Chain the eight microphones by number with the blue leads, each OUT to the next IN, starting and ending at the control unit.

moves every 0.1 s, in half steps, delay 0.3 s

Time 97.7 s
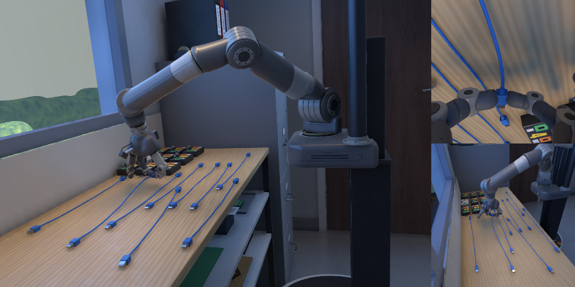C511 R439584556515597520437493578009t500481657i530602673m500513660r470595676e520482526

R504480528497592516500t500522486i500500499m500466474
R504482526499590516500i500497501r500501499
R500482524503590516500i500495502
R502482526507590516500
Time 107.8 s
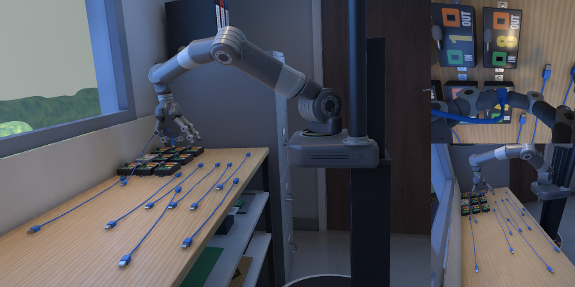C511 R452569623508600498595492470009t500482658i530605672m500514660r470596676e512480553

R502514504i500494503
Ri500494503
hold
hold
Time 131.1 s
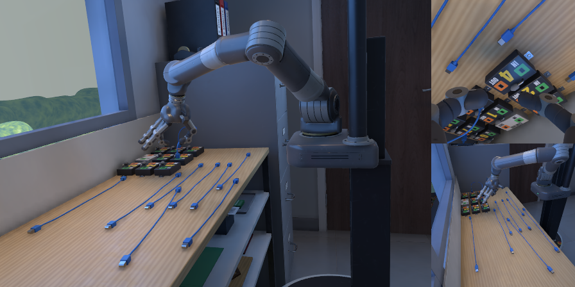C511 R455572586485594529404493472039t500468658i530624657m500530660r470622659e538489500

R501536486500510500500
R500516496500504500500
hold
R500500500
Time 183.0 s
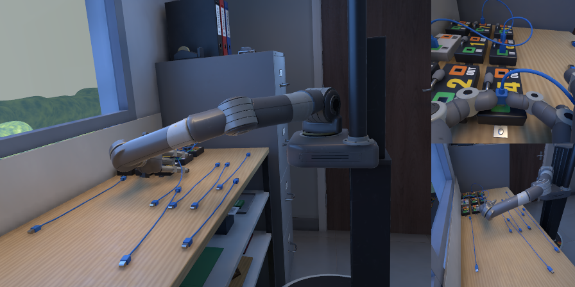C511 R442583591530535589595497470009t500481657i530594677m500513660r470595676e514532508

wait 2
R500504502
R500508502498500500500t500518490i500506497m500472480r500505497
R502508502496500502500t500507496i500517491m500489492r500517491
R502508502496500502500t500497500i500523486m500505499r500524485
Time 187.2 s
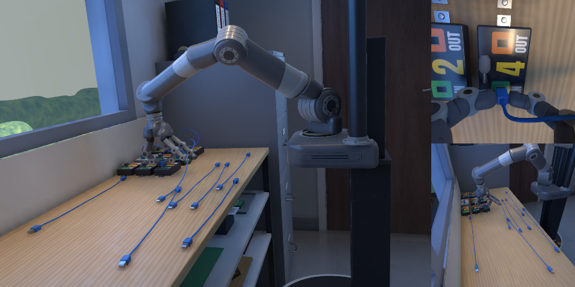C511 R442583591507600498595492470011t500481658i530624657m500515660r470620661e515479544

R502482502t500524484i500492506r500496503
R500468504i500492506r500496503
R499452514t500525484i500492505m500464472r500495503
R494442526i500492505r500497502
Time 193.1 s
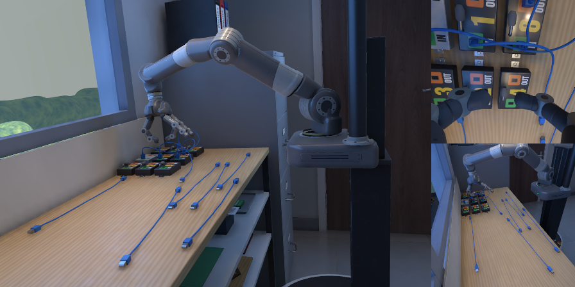C511 R442565612506599487596491475035t500469658i530625657m500528659r470625656e515475563

R535500418488496503500
R537500418490494503500
R537500418490494503500
R535504420488496503500
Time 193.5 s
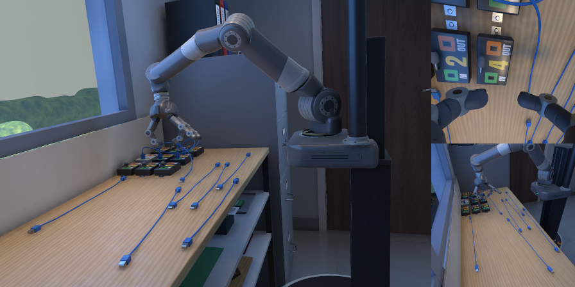C511 R449565593504598479597492479038t500468658i530625657m500529659r470624658e524466555

R533516426488496501500
R528532434490496501500
R524552443492496501500
R521564455494498502500
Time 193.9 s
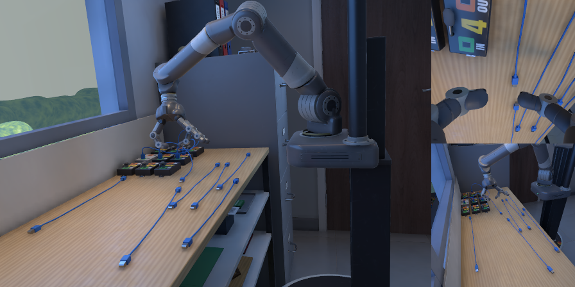C511 R457566575502596471598493483038t500468658i530625657m500529659r470624658e533459549

R516564467494498502500
R512558473
R507542484
R504524492498500500500
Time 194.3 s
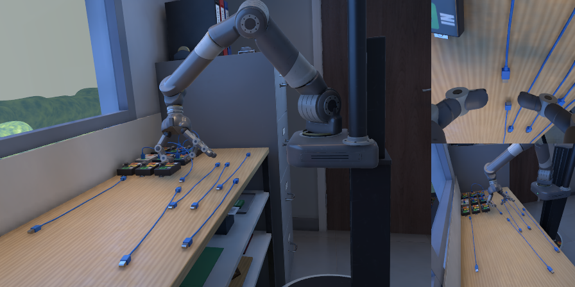C511 R461579564501594466599494486038t500468658i530625657m500529659r470624658e533460546

hold
R500502502
hold
hold
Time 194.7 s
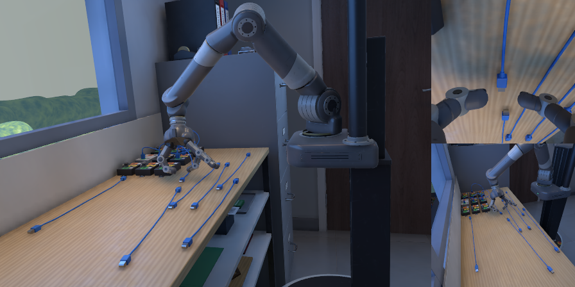C511 R463586562501594465599494486038t500468658i530625657m500529659r470624658e530462545

R500510500t500507500m500497501
R502520502t500508500m500496501
R502528502500502500500m500495500
R502530502m500495500
R502524500m500495500
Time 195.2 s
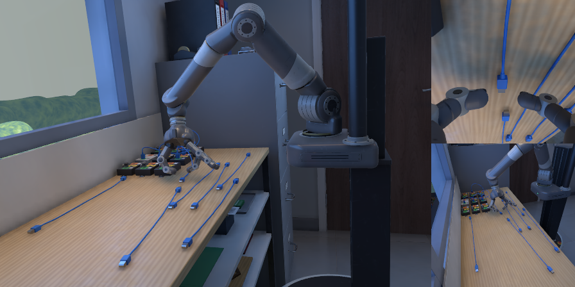C511 R463588562501594465599494486032t500472658i530625657m500527660r470624658e529464545

R500514500t500502500m500495500
R500506500t500502500m500495500
Rt500502500m500495500
Rt500503501m500495500
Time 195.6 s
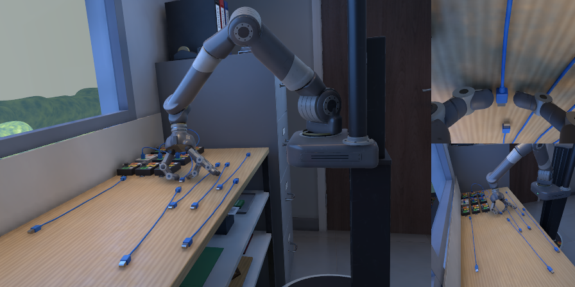C511 R463593562501594465599494485023t500476658i530625657m500522660r470624658e527466545

Rm500495500
Rt500503501m500495500
Rt500499500m500499499
Rt500507496i500498502m500487492r500499501
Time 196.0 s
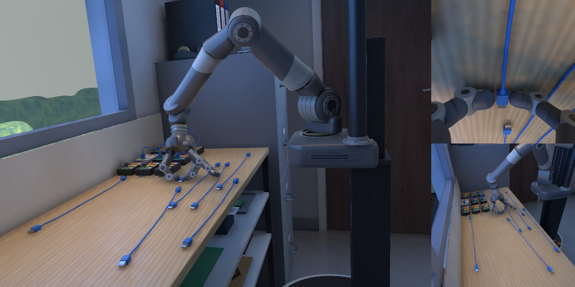C511 R462593563500594465599494485014t500479658i530625657m500516660r470624658e527466545

Rt500515491i500494505m500475482r500495504
R502502500t500521487i500491508m500468476r500491507
R502494500t500520488i500492507m500470478r500492507
R500484500502500500500t500521488m500468477r500492506
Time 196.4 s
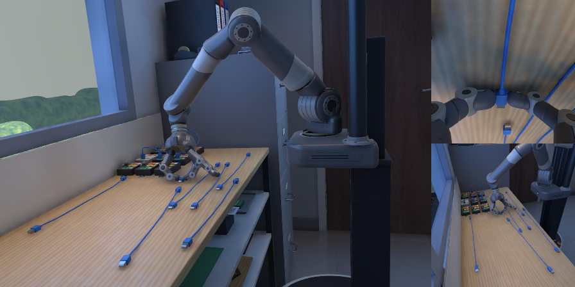C511 R462593562500594465599494485011t500479657i530624658m500513659r470623658e527466545

R496468504508500501500i500491507r500492506
R493454510516500499500t500518490i500491506m500471481r500492505
R487446517528502496500t500515492i500491506m500475484r500492505
R479444523541502493500t500511494m500480488r500492505
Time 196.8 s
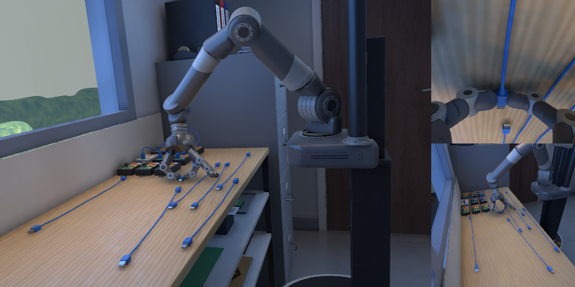C511 R462589563501595468599494485009t500481656i530614666m500513659r470612667e529464544

R474454528553502491500t500513493i500501499m500477486r500492505e515522423
R472466532559502492500t500515491i500504497m500474483r500495503e502542412
R470480530559502492500t500518490m500471480r500499500
R470492532561502490500t500520488i500506496m500469477
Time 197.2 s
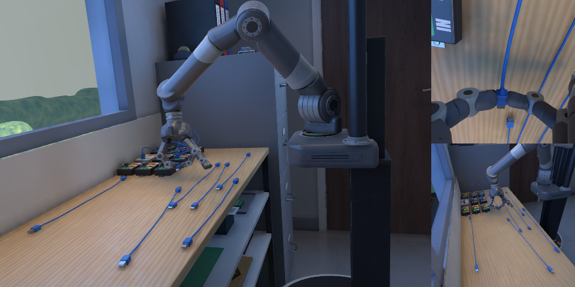C511 R459579568504599490598494482009t500481657i530602674m500513659r470603673e534464533

R470498534561502488500i500507496m500467476r500500499
R470500532561504490500r500498501
R472500534559504490500r500496502
R472498534559502488500
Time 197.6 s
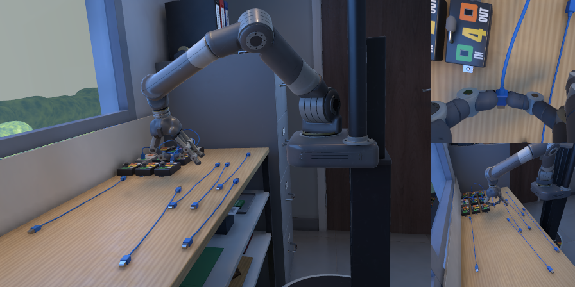C511 R452575577514591538597495478009t500481657i530602674m500514659r470600674e530479516

R472500534559502486500
R472502534559504486500
R476504531551504487500e467628490
R482506527541502489500e472612498
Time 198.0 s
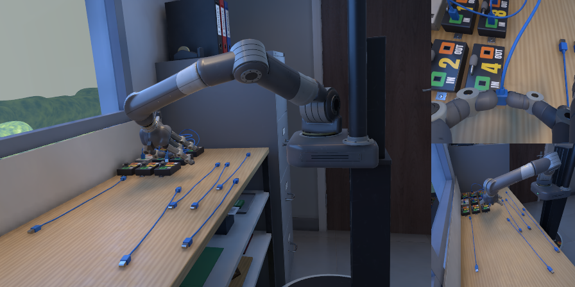C511 R447574584521569569596496474009t500481657i530607671m500513660r470597676e522503506

R489508517528500494500
R493508510516500497500
Rt500519488m500469477r500498500
R500502502t500516491i500499501m500473482r500496501
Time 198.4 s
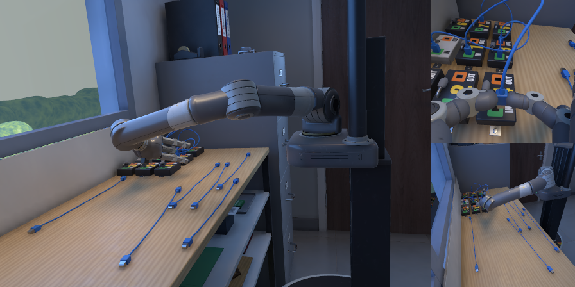C511 R442574591529540587595497470009t500481657i530607671m500513660r470597676e516526506

Rt500513493i500497502m500478486r500493503
Rt500510495m500483490r500493503
Rt500509496i500499500m500484491r500497501
Ri500502499r500502499
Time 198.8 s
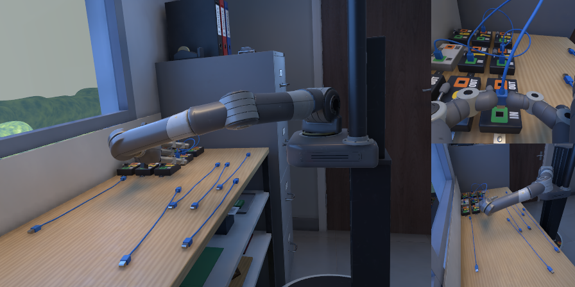C511 R442574591529535589595498470009t500481657i530606672m500513660r470593677e515528506

hold
Ri500505497r500504498
R500504502
R500510502
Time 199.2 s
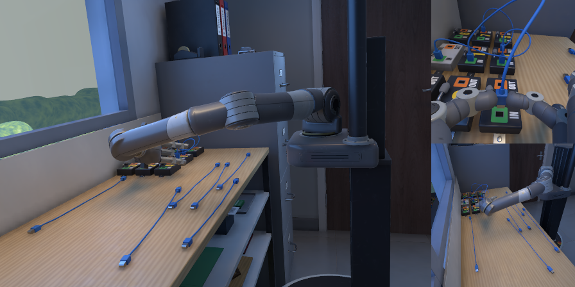C511 R442574591529535589595497470010t500480657i530602674m500513660r470590678e515528506

R500518502500500498500
R500526500
R500526500
R500522500
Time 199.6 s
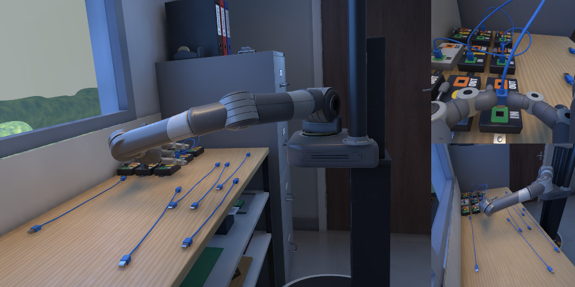C511 R442576592529535589595497470010t500480657i530607671m500513660r470593676e515529507

R500518502
R500516502
R500514500
R500512500t500512493i500501499m500481488r500501500
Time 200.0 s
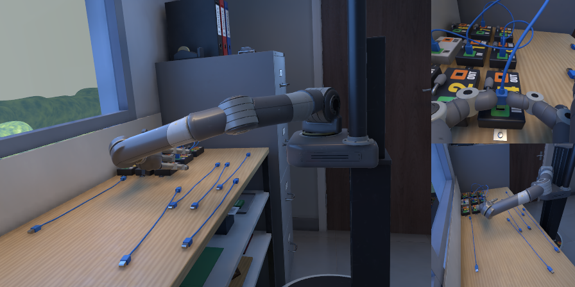C511 R442581592529535589595497470010t500480657i530607671m500513660r470593676e514532507

Rt500514492m500477485
Rt500516491m500474483
Rt500518490m500472480
Rt500520488m500469477
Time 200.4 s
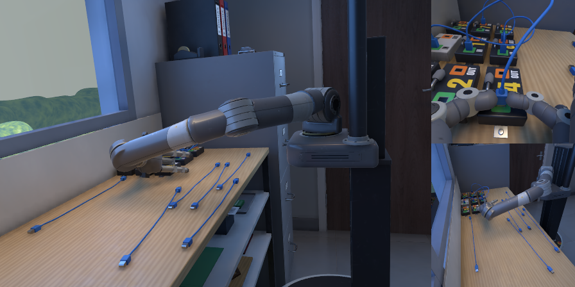C511 R442583592529535589595497470009t500481657i530606672m500513660r470594676e514533507

Rt500521487m500468475
R500500500
Rm500467476
hold
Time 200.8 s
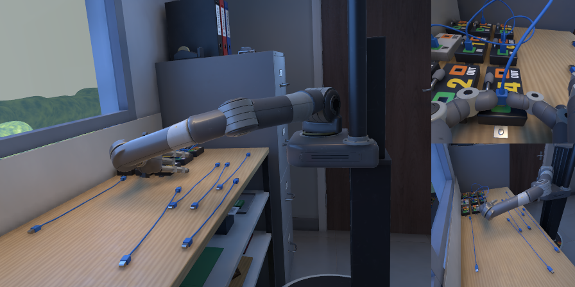C511 R442583592529535589595497470009t500481657i530603673m500514659r470594676e514533507

hold
Rt500519488i500506496m500469477
R500504502t500510495i500502499m500483491
R500506502498500500500t500499500i500501500m500499500
Rt500498500i500499500m500501500
R500506502496502502500t500497500m500502500
Rt500496500m500503500
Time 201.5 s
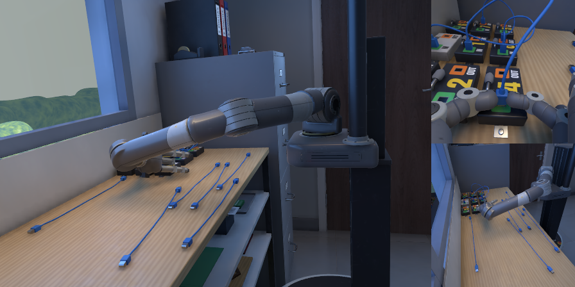C511 R442583592529535589595497470009t500481657i530604673m500514660r470594676e514533508

R502500502496500502500t500492501i500508495m500509499r500510495
R502500500492504501500t500494500i500513491m500510499r500519489
R500498500488508503500t500497501i500516489m500506500r500520488
R500498502477516509500i500514490r500518488
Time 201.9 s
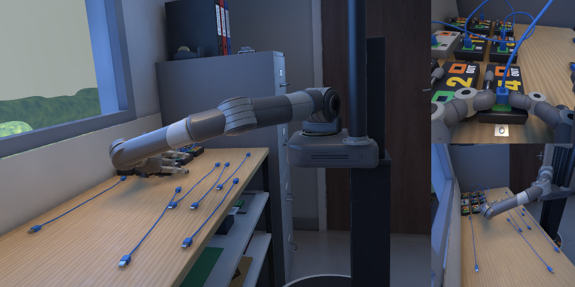C511 R442584592530538588595497469017t500477657i530603673m500517660r470595676e514531508

R500498502465524514500i500509492r500513491
R502496504457530519500i500505496r500508494
R502496506454534523500i500504496r500504496
R502496504454534527500
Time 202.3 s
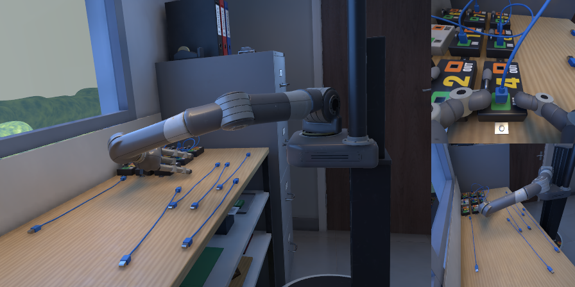C511 R442584591535551579592497461029t500473658i530621661m500525660r470618662e510523515

R502496504456536529500i500505496r500501499
R502496502458542531500i500503497r500503497
R500498502462546532500i500504496r500503497
R502498502468554532500i500501498r500505496
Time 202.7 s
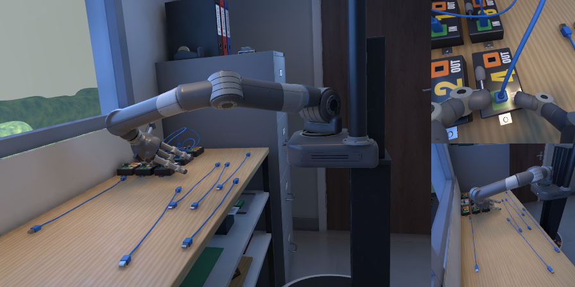C511 R442584591538582543578497438029t500473658i530621660m500525660r470620661e507507527

R502500502474560532500i500501499r500503497
R502500504480564535500
R502500502484568537500r500505496
R504500502488568537500r500503497
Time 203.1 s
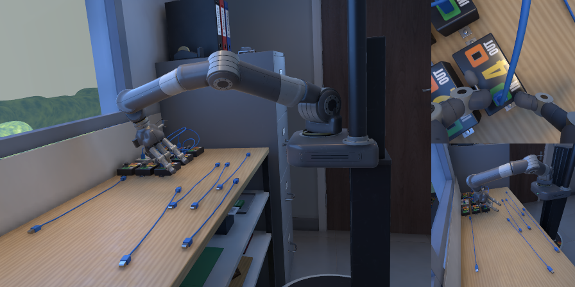C511 R442584591527596512553496415028t500473658i530624657m500525660r470621660e508494536

R506504504492566538500
R504504502496560534500r500505496
R502500500500552530500r500505496
R500498500503538522500
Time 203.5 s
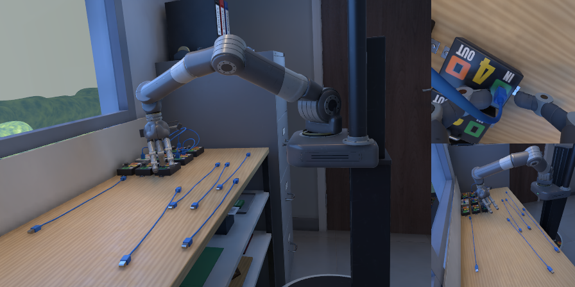C511 R441583591499600495506495400028t500474658i530625657m500525660r470620661e516483534

R500500500503524512500
R500500502504512506500
R500500500502502502500
hold
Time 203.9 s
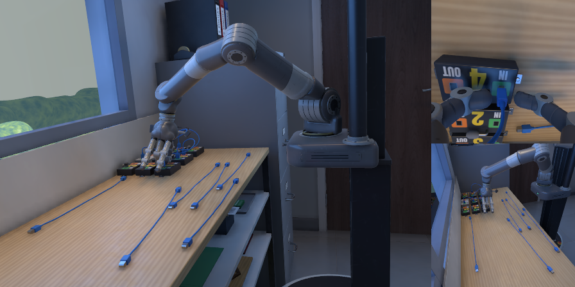C511 R441584591477597499471493405028t500473658i530625657m500525660r470624658e522480527

hold
hold
Rt500505500m500495500
hold
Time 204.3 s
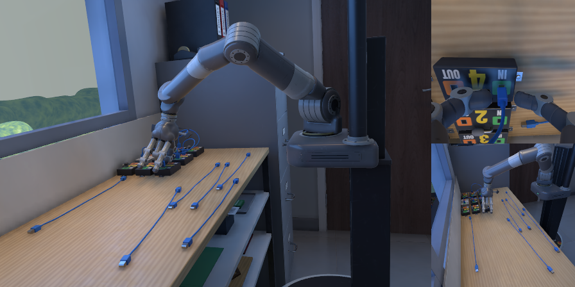C511 R441584591476597500470493405028t500473658i530625657m500525660r470624657e522480526

Rm500495500
Rt500503500m500495500
Rt500503500m500495500
Rt500503500m500495500
Rt500504500m500495500
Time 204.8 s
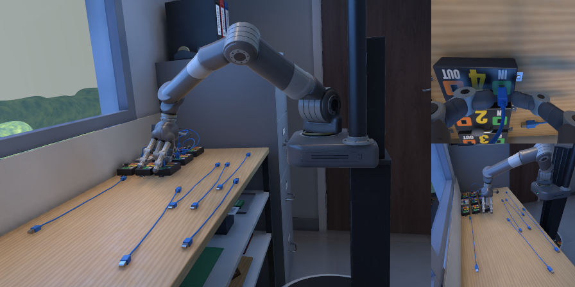C511 R441584591476597500470493405018t500478658i530625657m500519660r470624657e522480526

Rt500504500m500495500
Rt500504500m500501500
Rt500507495i500498502m500488493r500499501
Rt500516489i500493506m500474482r500496504
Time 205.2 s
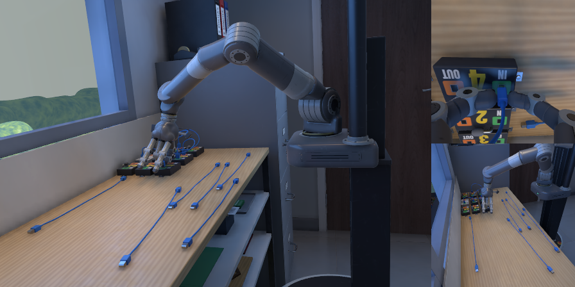C511 R441584591476597500470493405011t500481658i530625657m500515660r470624657e522480526

Rt500523483i500493506m500463471r500492507
Rt500523484i500492506r500492507
R500494500i500492506m500464472r500492506
R500484500t500523484i500492506r500492506
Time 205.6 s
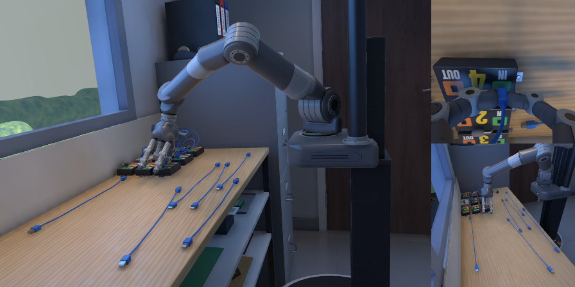C511 R441584591476597500470493405006t500483657i530620661m500513659r470621661e522480526

R500470504t500524483i500492505r500493505
R497454510i500492505m500463471r500493505
R491442523i500492505r500496503
R483440541i500492505
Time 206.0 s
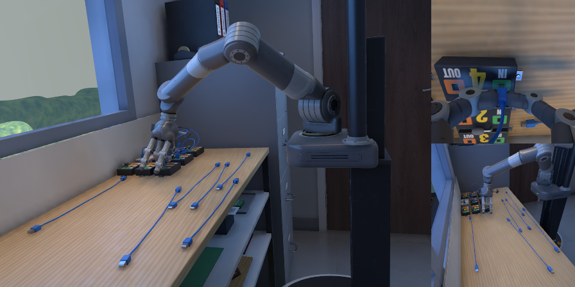C511 R441579592476597501470493405006t500483658i530609669m500513660r470610669e523479526

R476448565498498500500i500492504r500500499
R469464582
R464484596498498500500i500496502r500501499
R462496602i500496501
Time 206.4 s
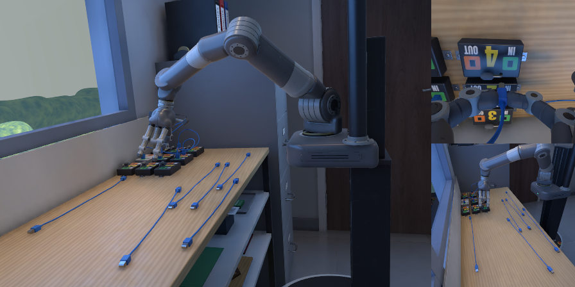C511 R438568600476597500471493405006t500483658i530600674m500512660r470607671e522475534

R459500606498498500500e450538589
R459500606
R459500606
R462502602500498502500
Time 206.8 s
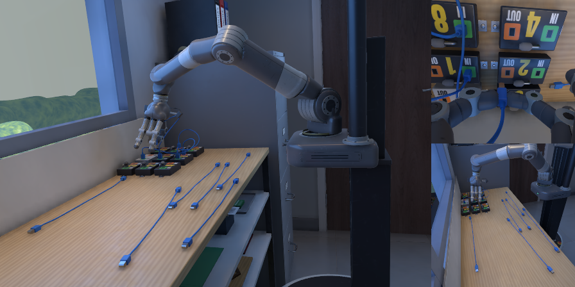C511 R430566623477597498472492404006t500483658i530594676m500512660r470603673e512481553

R464512598498498502500
R467522586
R474532564
R483534541
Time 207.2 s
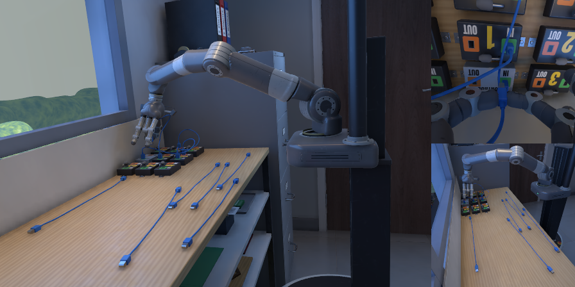C511 R421567645478598497473491404006t500483658i530594676m500512660r470603674e505492577

R491528519500498502500
R496518506
R498508500
R500502498502500502500
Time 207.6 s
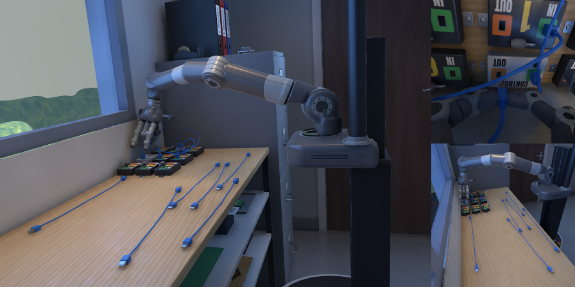C511 R417574656478597496474490404006t500483658i530594676m500512660r470603674e503501589

R500500500
hold
hold
R500502500
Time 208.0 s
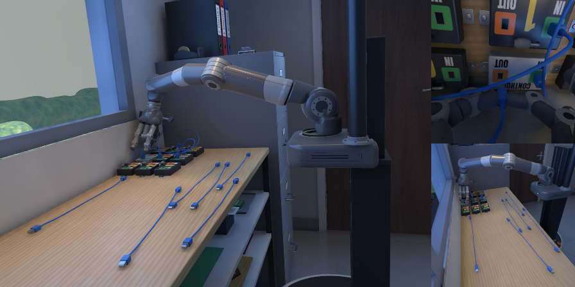C511 R417575656477597497474490404006t500483658i530594676m500512660r470603674e503501588

R500508500
R500516500
R500526500
R498530500502500500500
R498526500
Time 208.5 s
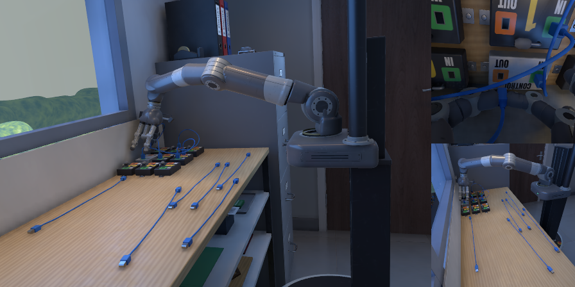C511 R417576656477597497474490404006t500483658i530594676m500512660r470603674e502501588

R500520500
R502514500
R500512500
hold
